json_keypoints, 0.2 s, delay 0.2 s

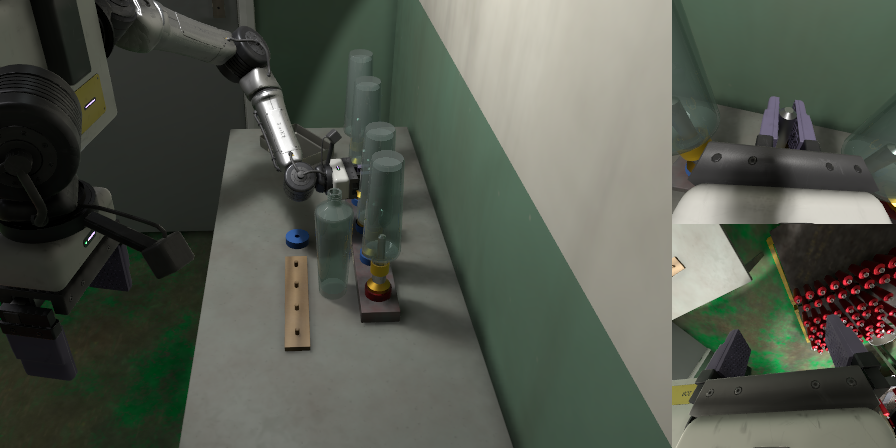R 363 -478 540, 0 0 -100, 0 -100 0, 94. L 543 392 174, 95 33 0, 33 -95 0, 15. Base. Camera 627 -823 915, -11 80 -59, 99 15 2
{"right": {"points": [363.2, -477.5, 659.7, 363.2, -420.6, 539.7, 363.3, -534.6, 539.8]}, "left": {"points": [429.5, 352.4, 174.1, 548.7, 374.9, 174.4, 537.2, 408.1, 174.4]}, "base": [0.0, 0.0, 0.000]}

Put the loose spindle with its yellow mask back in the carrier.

{"right": {"points": [363.1, -477.5, 660.1, 363.1, -420.6, 540.0, 363.2, -534.6, 540.1]}, "left": {"points": [429.1, 352.3, 169.2, 545.8, 382.0, 169.3, 539.3, 400.9, 169.3]}, "base": [0.0, -0.1, 0.000]}
